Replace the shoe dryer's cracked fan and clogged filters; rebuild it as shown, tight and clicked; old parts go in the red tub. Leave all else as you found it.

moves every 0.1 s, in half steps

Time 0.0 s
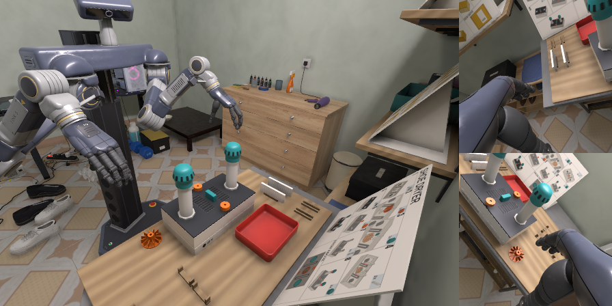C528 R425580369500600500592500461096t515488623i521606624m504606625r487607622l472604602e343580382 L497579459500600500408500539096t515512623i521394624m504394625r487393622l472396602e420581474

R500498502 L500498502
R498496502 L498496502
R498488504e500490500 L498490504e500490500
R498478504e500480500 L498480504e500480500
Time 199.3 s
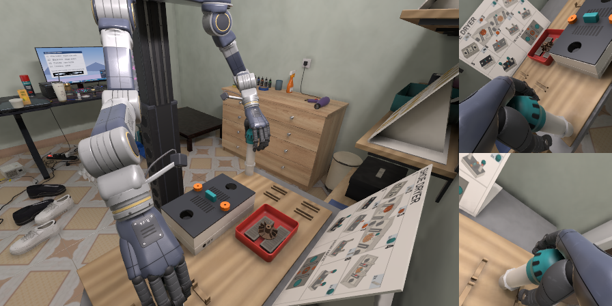C528 R476593308500600500566500425062t515508625i521585626m504584626r487586622l472588609e428546397 L525593442500600500464500593059t515489625i521416626m504415625r488414621l472412609e520553545

Rt500500499i500501500m500501500
R498496502
L500498502
Rt500499500
R500498502 L500500502
hold
Rt500506500i500496500m500495500r500495500l500494500 Lt500496500i500505500m500505500r500505500l500506500
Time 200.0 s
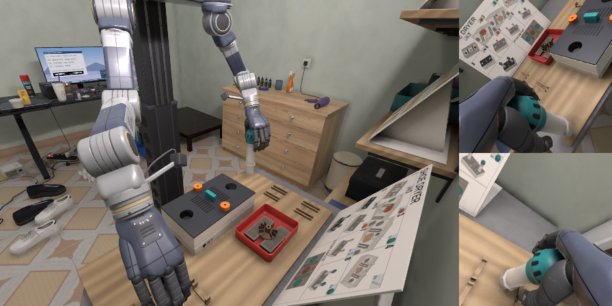C528 R475593308500600500566500425062t515508624i521585626m504585625r487586622l472588609e428546397 L525593442500600500464500593061t515491625i521415626m504415625r488414621l472412609e520552545

hold
Rt500505500i500496500m500495500r500495500l500494500 Li500505500m500505500r500505500l500506500
Rt500504500i500496500m500495500r500495500l500494500 Lt500497500i500505500m500505500r500505500l500506500
Rt500504500i500495500m500495500r500495500l500494500 Lt500497500i500505500m500505500r500505500l500506500
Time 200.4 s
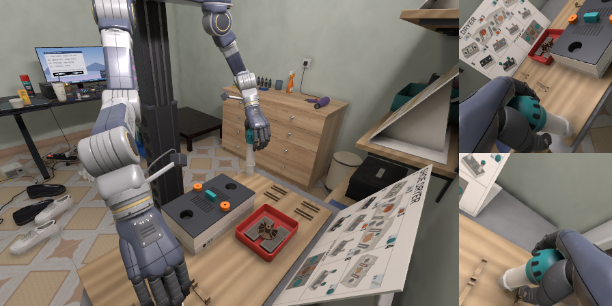C528 R476593308500600500566500425052t515514624i521581626m504580625r487580622l472581609e428546397 L525593442500600500464500593052t515487625i521420626m504420625r488419621l472420609e520552545

Rt500504500i500495500m500495500r500495500l500494500 Lt500496500i500505500m500505500r500505500l500506500
Rt500504500i500494500m500495500r500495500l500494500 Lt500496500i500505500m500505500r500505500l500506500
Rt500504500i500494500m500495500r500495500l500494500 Lt500496500i500506500m500505500r500505500l500505500
Rt500504500i500494500m500495500r500495500l500494500 Lt500495500i500506500m500505500r500505500l500505500
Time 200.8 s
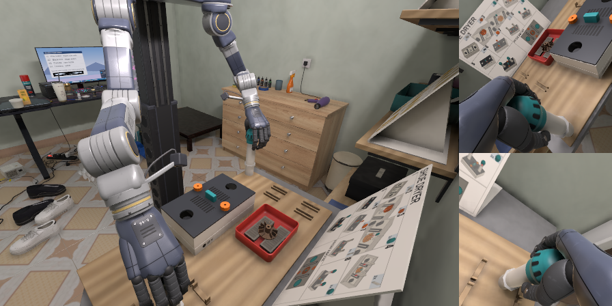C528 R476593308500600500566500425038t515520624i521573626m504572625r487573622l472571609e428546397 L525593442500600500464500593040t515482625i521428626m504428625r488427621l472429609e520552545

Rt500504500i500494500m500495500r500495500l500495500 Lt500495500i500506500m500505500r500505500l500505500
Rt500504500i500493500m500495500r500494500l500495500 Lt500494500i500506500m500505500r500504500l500505500
Rt500499500i500493500m500498500r500494500l500495500 Lt500499500i500501500m500505500r500504500l500505500
Rt500504499i500497499r500494500l500497500 Lm500506500r500504500l500505500
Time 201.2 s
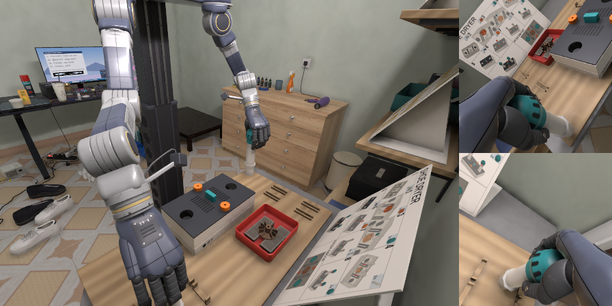C528 R476593308500600500566500425032t515521624i521567626m504568626r487565622l472565609e428546397 L525593442500600500464500593031t515479625i521432626m504433626r488432621l472435609e520552545

Rt501513498i500495498m500497499 Lt500492498i500505498m500501499r500507500l500503500
Rt501521495i499492497m500495498 Lt501483496i500509498m500502498
Rt501515497i499492498m500496498 Lt501480496i500510498m500503498
Rt501514497i499490498m500493498r500499500l500499500 Lt501483496
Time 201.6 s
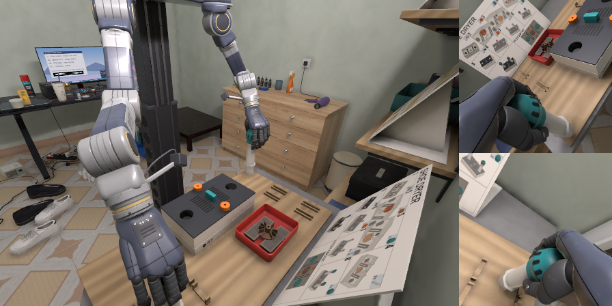C528 R476593308500600500566500425029t515524624i521567626m504569626r487562622l472563609e428546397 L525593442500600500464500593029t515477624i522432626m504433625r488439621l472438609e520552545

Li499511497m501505498
Li499512497
R500482502 L500486502
R498452502 L498462502
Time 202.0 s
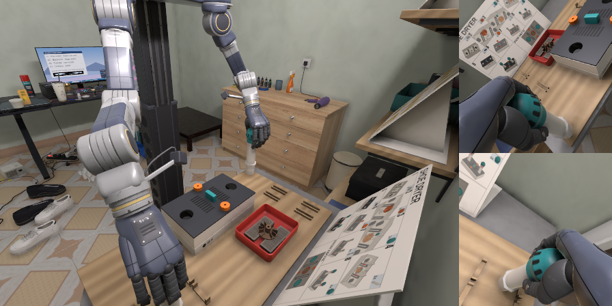C528 R476592308500600500566500425029t515524624i521567626m504568626r488561622l472562609e428546397 L525592442500600500464500593029t515476624i522432626m504433625r488439621l472438609e520552545

R498422506e493492489 L498436500e520494481
R497404512500498498500t501515497i500489497 L496418498
R496404530500492498500t501518495i500488496 L491412489498502498500t502482496i499513497m500506498
R492416556498486496500t501520495i500487496m501492497 L482418473496504498500t502480495i499514496
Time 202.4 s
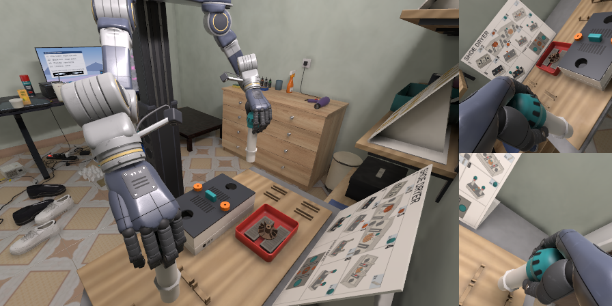C528 R475571312501600499569499427028t515524624i521566626m504568626r488561622l472562609e427545396 L524573440501600499465501594029t515476624i521432626m504433625r488439621l472438609e525552539

R490442579498480494500t501521494 L474434454496508500500t502478494i499515496m500507498e542488427
R486466595499474492500 L465454439494510500500e542482423
R486484605497472492500 L461472429490510497500e530484426
R486494607497472492500 L458486422488512497500e518488429
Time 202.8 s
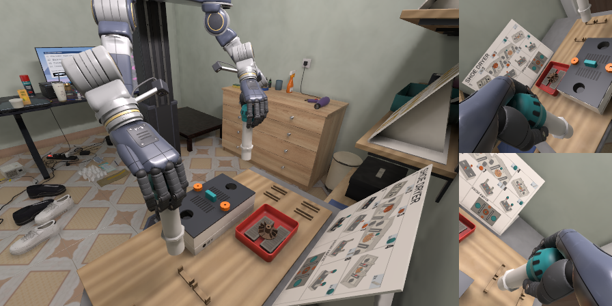C528 R473564332507600497581492441028t515524624i522566626m504568626r488561622l472562609e422553406 L516565425502600494472506596028t515476624i521433626m504434625r488439621l472438609e533549523

R485498609496472494500 L456494422488512497500e511488431
R485500609496472494500 L456498422488512497500e507486432
R486502607497472492500 L458502422488512497500e503486436
R486504607495472492500 L460508425490512497500
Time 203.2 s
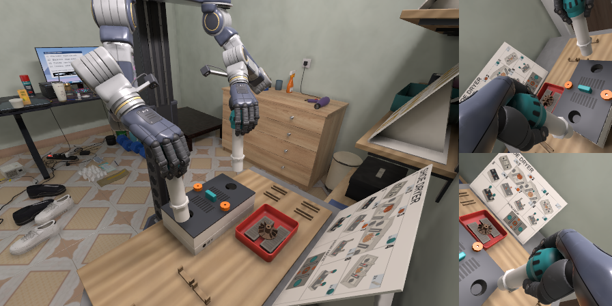C528 R470564355514599495590485459028t515524624i522566626m504568626r488561622l472562609e418561422 L507565407503599487481514597028t515476624i521433626m504434625r488439621l472438609e535546508

R489518589494478494500 L467520441492508497500
R492540556498486498500 L482538469494504498500
R496542528500492498500 L495540490496502500500
R499522512
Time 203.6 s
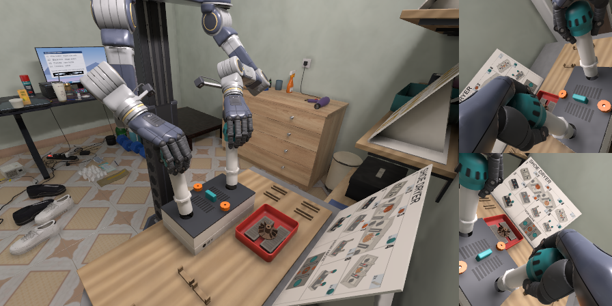C528 R469571365517598494593482469028t515524624i522566626m504568626r488561622l472562609e415564436 L503571400503599484485517597028t515476624i521433626m504434625r488439621l472438609e532546502

hold
L500500504
hold
hold
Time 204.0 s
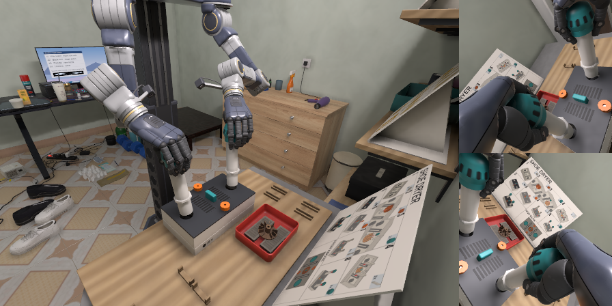C528 R469571365517598495593482469028t515524624i522566626m504568626r488561622l472562609e415564436 L504572400503599483484517597028t515476624i521433626m504434625r488439621l472438609e532547503

R496506504498502498500 L498506506494500502500
R496512506496502496500 L497512508490500503500
R495510508 L499510508t503478494
R498506506t502520495m500491497 L500504506
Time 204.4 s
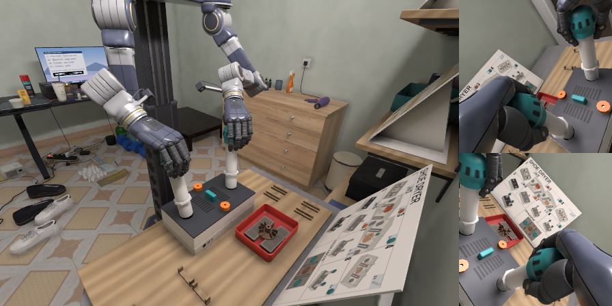C528 R468574366519598493593480468028t515524624i522566626m504568626r488561622l472562609e414565439 L503574401501598479484521596028t515476624i521433626m504434625r488439621l472438609e530549507

R498504504 L500502506
R496502502 L498502506
R494502504 L498502506
R496502504 L498502504
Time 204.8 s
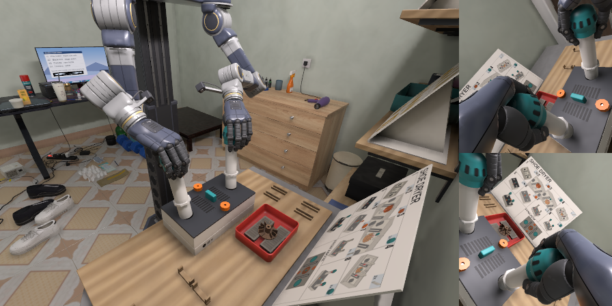C528 R467575366519598493593480468028t515524624i522566626m504568626r488561622l472562609e414565440 L503575402501598479484521596028t516476624i521433626m504434625r488439621l472438609e529550508

R508502501502500506500 L500504496506502500500
R518504495505500514500 L503506484516502503500
R527508492506500521500 L506508472520500504500
R529512490506500521500 L505510468520498504500
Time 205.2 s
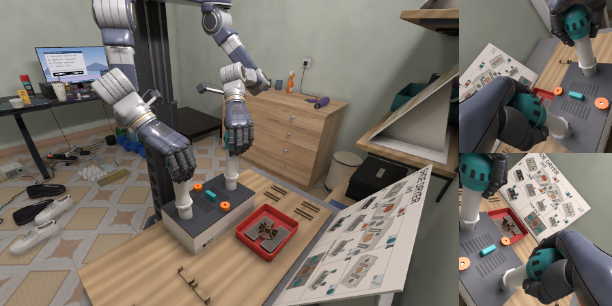C528 R471576365508600496594492468028t515524624i522566626m504568626r488561622l472562609e415564435 L504577398499600490484510598028t516476624i521433626m504434625r488439621l472438609e532546501

R518506495503500512500 L501506482514500501500
L498498496504500500500
L498496506
R498496506500500500500
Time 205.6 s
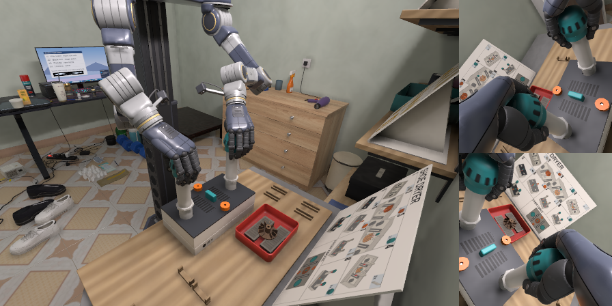C528 R473577364504600497594495468028t515524624i522566626m504568626r488561622l472562609e416564432 L504577396499600494484506599028t516476624i521433626m504434625r488439621l472438609e532543496

hold
R502502500 L502502500
R504514500502500502500 L502514498502500502500e504496498
R504524500502500504500 L500526500
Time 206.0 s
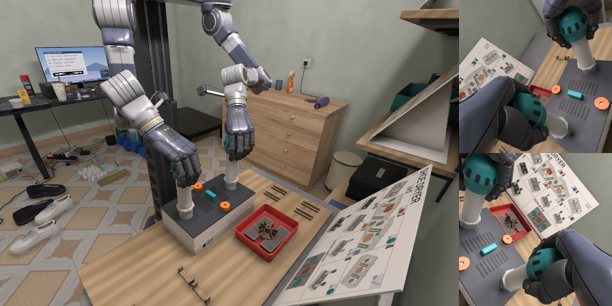C528 R473579364503600498594497467028t515524624i522566626m504568626r488561622l472562609e416564432 L504579396498600495484505599028t516476624i521432626m504434625r488439621l472438609e533543496

R502524502502500502500 L500524502502500500500
R500518504 L502524504502500500500
R500514502 L500524502
R500512502 L500512502
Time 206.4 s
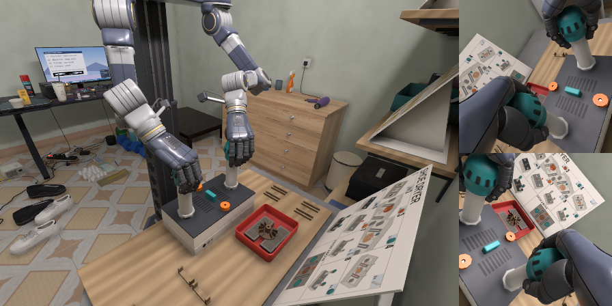C528 R474584364502600499595497468028t515524624i522566626m504568626r488561622l472562609e416564433 L504584396497600496484504599028t516476624i521432626m504434625r488439621l472438609e532544496

L500504504
R498500504 L500500504
hold
hold
